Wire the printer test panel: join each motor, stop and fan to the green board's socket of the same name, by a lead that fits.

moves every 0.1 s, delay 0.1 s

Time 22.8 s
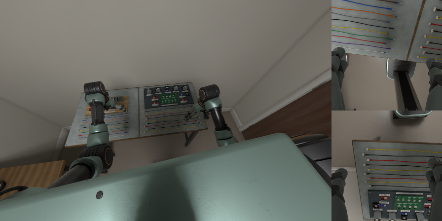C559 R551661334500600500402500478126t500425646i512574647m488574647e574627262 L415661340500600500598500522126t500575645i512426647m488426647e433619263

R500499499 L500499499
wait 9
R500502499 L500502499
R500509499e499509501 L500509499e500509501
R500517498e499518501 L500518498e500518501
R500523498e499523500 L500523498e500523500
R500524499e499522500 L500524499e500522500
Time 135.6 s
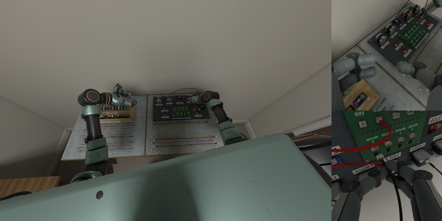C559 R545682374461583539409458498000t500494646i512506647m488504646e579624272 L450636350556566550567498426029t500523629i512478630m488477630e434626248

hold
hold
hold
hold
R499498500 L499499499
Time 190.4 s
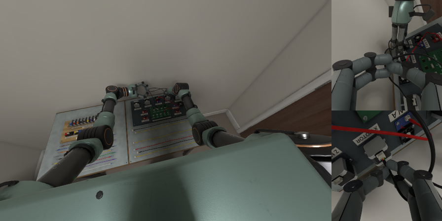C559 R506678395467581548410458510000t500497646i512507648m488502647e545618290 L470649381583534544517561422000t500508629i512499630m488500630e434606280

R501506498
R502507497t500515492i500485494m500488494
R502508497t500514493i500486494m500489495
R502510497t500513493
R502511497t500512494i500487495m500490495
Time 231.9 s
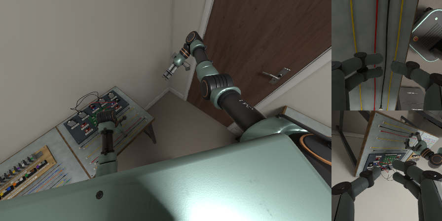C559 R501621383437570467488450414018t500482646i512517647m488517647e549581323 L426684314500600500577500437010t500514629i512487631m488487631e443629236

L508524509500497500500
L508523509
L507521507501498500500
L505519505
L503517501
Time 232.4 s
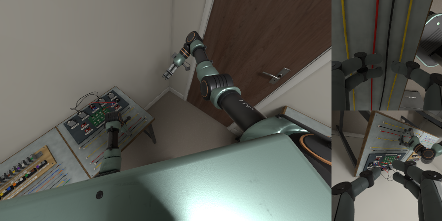C559 R501621383437570467488450414018t500482646i512517647m488517647e549581323 L429696318500600500580500440010t500514629i512487631m488487631e445628240

L501514500
L500513499
L500511499
L500507499
hold
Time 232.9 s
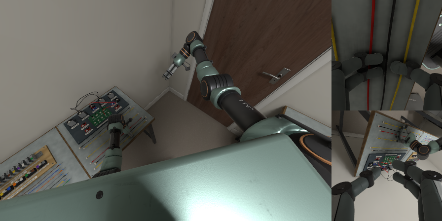C559 R501621383437570467488450414018t500482646i512517647m488517647e549581323 L430704319500600500580500440010t500514629i512487631m488487630e445628242

hold
Lm500499500
Lt500495500i500504500m500504500
L500502498i500505500
Lm500505500
L501503498t500496500i500505500m500505500
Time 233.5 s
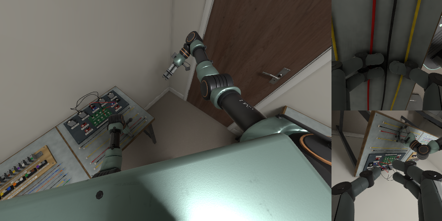C559 R501621383437570467488450414018t500482646i512517647m488517647e549581323 L429704319500600501580500440005t500511629i512489630m488489630e444628242

L501503497499500500500i500505500
Lt500497500m500504500
Lt500497500i500505500m500504500
L501503497t500497500i500505500m500504500
L501504497t500496500m500505500
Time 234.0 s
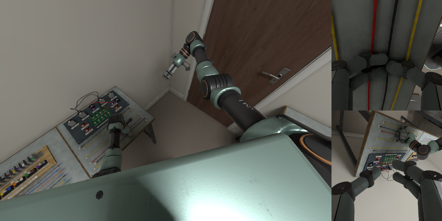C559 R501621383437570467488450414018t500482646i512517647m488517647e549581323 L429704319500600500580501440000t500508629i512493630m488494630e444628243

Li500505500
Lt500501500i500505500m500505500
L501504497t500497498i500503498m500503498
Lt500491494i500507495m500508495
L502503496t500485490i500511492m500511492
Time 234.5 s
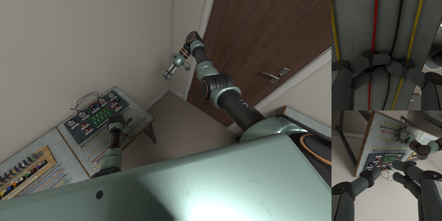C559 R501621384437570467488450414018t500482646i512517647m488517647e549581324 L429704320499600501580501440000t500508630i512497631m488496631e444627243

Lt500485489i500512492m500512492
L502503497
Lt500486490
L501503497m500511493
L501504497
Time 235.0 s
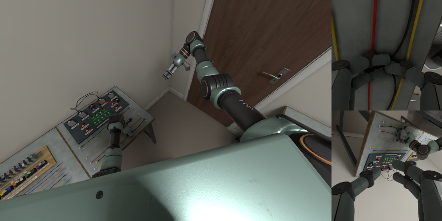C559 R501621383437570467488450414018t500482646i512517647m488517647e549581323 L429704319500600500580501440000t500506629i512496630m488497630e444628243

hold
hold
Rm500499500 L501500497
L501496497
L501493498500500499500
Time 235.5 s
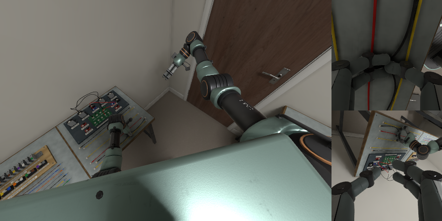C559 R501621384437570467488450414018t500482646i512517647m488517646e549581323 L429704319500600500580500440000t500506629i512496630m488497630e444627243

L500489500501500498500m500512492
L498485503501500496500
L496480507502500494500
L494470513503501490500
L493461516505502486500
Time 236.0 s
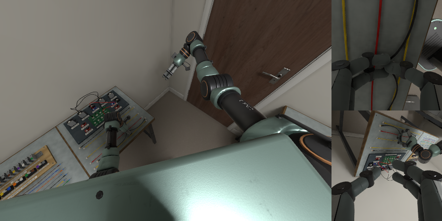C559 R501621383437570467488450414018t500482646i512517647m488516646e549581323 L429697321507600502580496440000t500506629i512497630m488497630e442628242

L493452517506504484500t500486489
L495450513506506484500i500513492
L497446510506508484500
L499446507506509485500
L500446505507511486500
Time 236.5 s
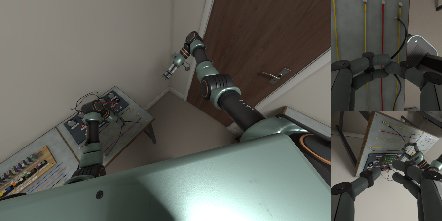C559 R501621383437570467488450414018t500482646i512517647m488516646e549581323 L427671329534594510570482431000t500506629i512497630m488497630e428626245

L502448505507513487500
L505452507508514487500
R500499498 L508456511508515488500
L510461515509515489500
L511464519510514489500
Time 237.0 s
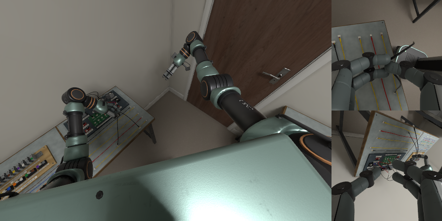C559 R501621383437571467488450414018t500482646i512517647m488516646e549581323 L430646333556582511547479414000t500506629i512497630m488497630e416620251

L513468521511513489500
R500499497 L515469524511513489500
L517471526512512490500
R500499498 L520472528513512490500
R500498498 L522472529513511491500
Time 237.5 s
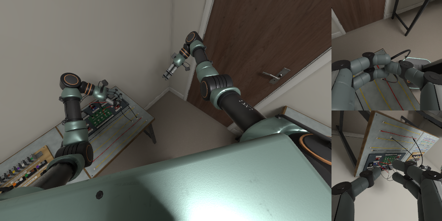C559 R501621383437571467488450414018t500482646i512517647m488516646e549582323 L437630346573568511523491403000t500506629i512497630m488497630e415613264

L525470531513511491500
R500499498 L527470529513511491500
R500499498 L529470528514511491500
L530468526514511491500
R499498497500499500500 L531468523514511492500
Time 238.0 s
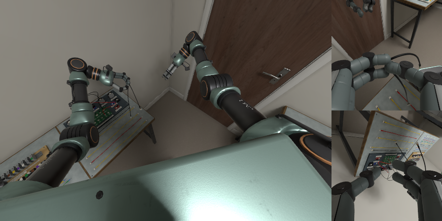C559 R501621383437571467488450414018t500482646i512517647m488516646e549581323 L451615362585552509502513401000t500506629i512497630m488497630e421603280

L532466520514510492500
L535464519514511492500
R500499497 L536463516514511492500
L538463514515511493500
R500499497 L538464510514510493500
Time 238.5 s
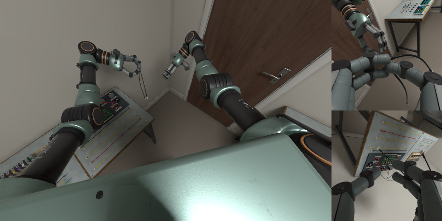C559 R500621383437571467489450414018t500482646i512517647m488516646e548580323 L469597372593538502486538408000t500506629i512497630m488497630e429588292

R499498497 L539462507515511493500m500512492
L539463503514511493500
L538464501513510494500
R500499497 L524478499508506497500
L509491497
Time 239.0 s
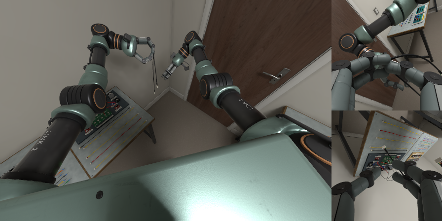C559 R500621383437570467489450414018t500482646i512517647m488516646e548580323 L489579376596528492476560424000t500506629i512497630m488497630e437572300

hold
hold
hold
hold
L500498496
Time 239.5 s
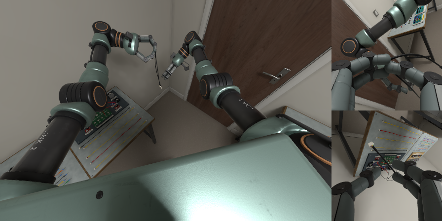C559 R500621383437570467489450414018t500482646i512517647m488516646e548580323 L489578376596528491476561425000t500506629i512497630m488497630e439569301

L500498495
hold
hold
L499499496
hold
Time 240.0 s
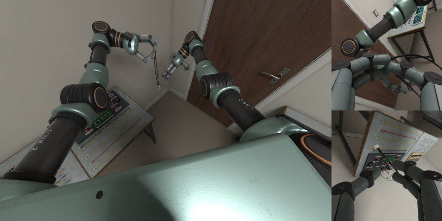C559 R500621383437570467489450414018t500482646i512517647m488516646e548580323 L489578375596528491476561425000t500506629i512497630m488497630e438571301

hold
hold
hold
hold
hold
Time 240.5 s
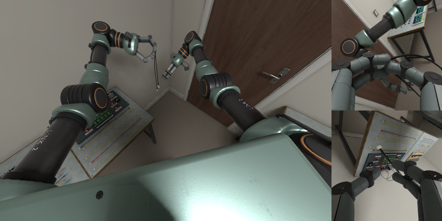C559 R500621383437570467489450414018t500482646i512517647m488516646e548580323 L489578375596528491476561425000t500506629i512497630m488497630e438571300

hold
hold
hold
hold
hold
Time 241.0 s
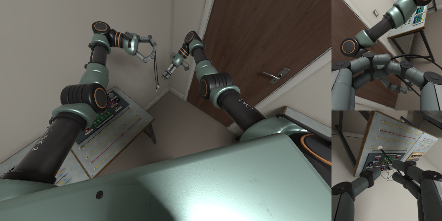C559 R500621383437570467489450414018t500482646i512517647m488516646e548580323 L489578375596528491476561425000t500506629i512497630m488497630e438571300

hold
hold
R499500496501500499500i500501500m500501500
R494509492502500495500t500499500m500502500
R488519487503501492500
R485523484504502490500m500501500
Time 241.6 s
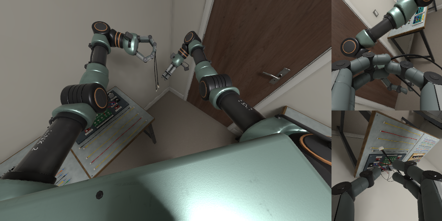C559 R499623382439573468488451414018t500482646i512517647m488517646e547583322 L489578375596528491476561425000t500506629i512497630m488497630e438571300

R485523483504503490500
R486520482504504491500
R487517483504505492500
R487512488504505495500
R487508494503504497500
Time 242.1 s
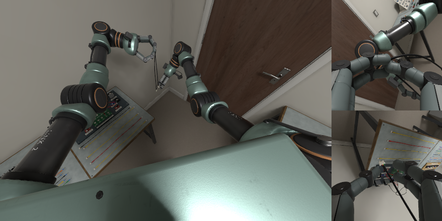C559 R492634375450584476475460412020t500481646i512518647m488518646e541597312 L489578375596528491476561425000t500506629i512497630m488497630e439571301

R488504499
R487502503
R487501505
R488501504
R492499502
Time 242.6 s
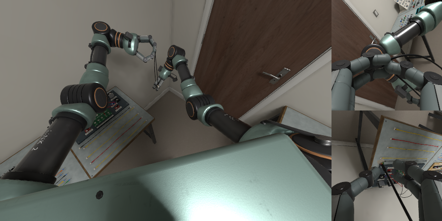C559 R485638375452585480471463412020t500481646i512518647m488518646e536597311 L489578375596528491476561425000t500506629i512497630m488497630e438571301

R498499499500500499500
hold
hold
hold
hold
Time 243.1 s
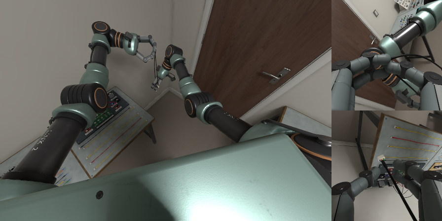C559 R483638376453586480471463412020t500481646i512518647m488518646e535595312 L489578375596528491476561425000t500506629i512497630m488497630e439571301

R500499499
R500499500
hold
hold
hold
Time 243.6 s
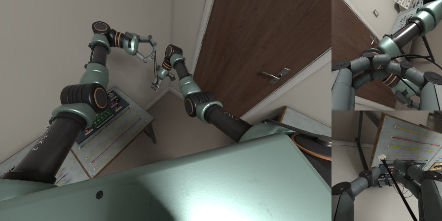C559 R483638377453586480471463412020t500481646i512518647m488518646e535594312 L489578375596528491476561425000t500506629i512497630m488497630e439571301

R501498497
R502497497t500505500i500496500m500496500
Ri500495500m500495500
Rt500505500
Rt500505500i500495500m500495500
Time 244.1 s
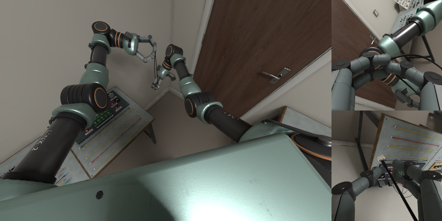C559 R484637377453586480471463412015t500484646i512515647m488516647e535595312 L489578375596528491476561425000t500506629i512497630m488497630e439571301

Rt500505500i500495500m500495500
Rt500505500i500495500m500495500
Rt500505500i500495500m500495500
Rt500505500i500495500m500495500
Rt500502500i500498500m500498500
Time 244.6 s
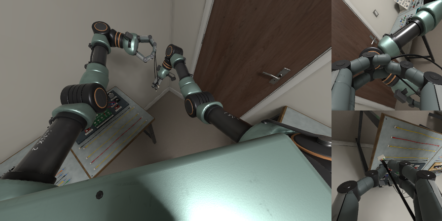C559 R484637376453586480471463412001t500491646i512509647m488509647e535595312 L489578375596528491476561425000t500506629i512497630m488497630e439571301

Rt500504498i500497499m500497499
Rt500507497i500494498m500496498
hold
hold
B501501503
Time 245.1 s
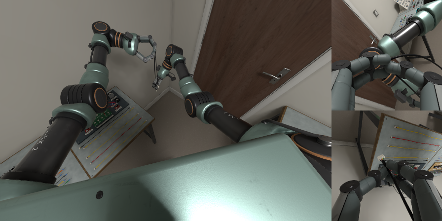C559 R484637377453586480471463412000t500494645i512507647m488505646e535595312 L489578375596528491476561425000t500506629i512497630m488497630e439571301

B503505510
B506511521
B509517533
B512523544
B515528555
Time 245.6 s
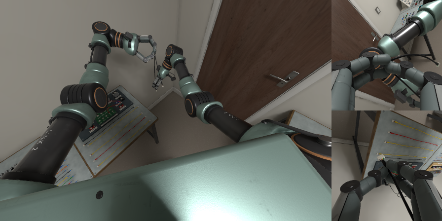C559 R483637377452586480471463412000t500494645i512507647m488504646e533595312 L489578375596528491475561425000t500506629i512497630m488497630e436571301

B517533563
B518536569
B519539575
B520541580
B520542581
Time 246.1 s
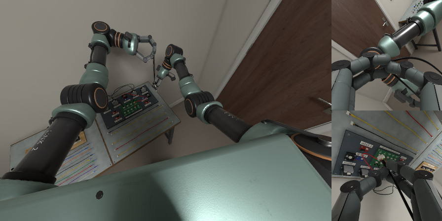C559 R484637376453586480471463412000t500494645i512507647m488504646e534595311 L489578375596528491475561425000t500506629i512497630m488497630e438571300

B520542581
B521542583
B520539578
B519538574
B517535568
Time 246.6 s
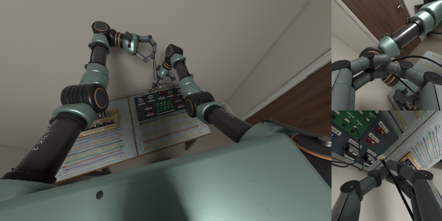C559 R484637376453586480471463412000t500494645i512507647m488504646e536595311 L489578375596527491476561425000t500506629i512497630m488497630e439571300

B516531560
B513526551
B511520540
B508514529
B505508518
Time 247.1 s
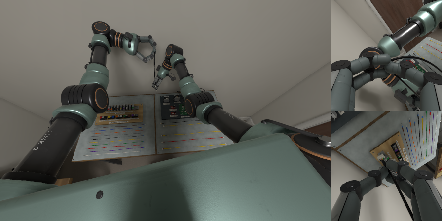C559 R484637376453586480471463412000t500494645i512507647m488504646e536595311 L489578375596527491476561425000t500506629i512497630m488497630e440571300

hold
hold
hold
hold
hold
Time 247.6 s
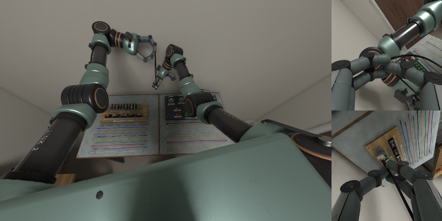C559 R484637376453586480471463412000t500494645i512507647m488504646e534595312 L489578375596528491475561425000t500506629i512497630m488497630e438571301

hold
hold
hold
hold
hold
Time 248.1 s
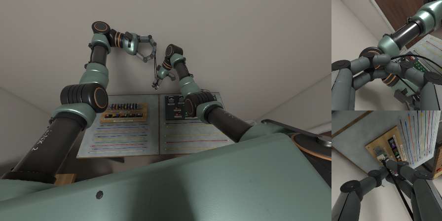C559 R484637377453586480471463412000t500494645i512507647m488504646e535595312 L489578375596528491476561425000t500506629i512497630m488497630e439571300

hold
hold
hold
hold
R507502502500506499500 L499504498500499500500
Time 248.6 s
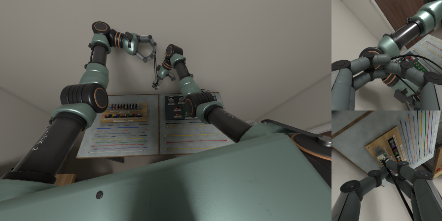C559 R484637376453586480471463412000t500494645i512507647m488504646e535595312 L489578375596528491476561425000t500506629i512497630m488497630e439571301

R513505505500513498500 L499510499500497500500
R517507506500516498500 L498514499500496500500
R516507506500516499500 L499513499500497500500
R517506506500517499500 L498513499500497501500
R517506505500517499500 L498513499500497501500
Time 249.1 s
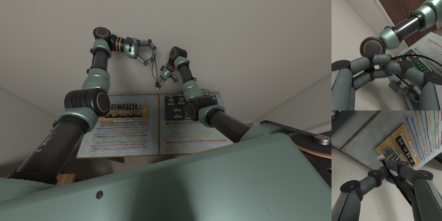C559 R490640380452587489453464420000t500494645i512507647m488504646e539600309 L488583376596527495479561424000t500506629i512497630m488497630e438576299

R517505504500516499500 L497513499500496500500
R518505504500516499500 L498513499500496500500
R518504504500516499500 L498514499500496500500
R518504503500517500500 L498514499500497501500
R518503502500517500500 L497514499500497501500
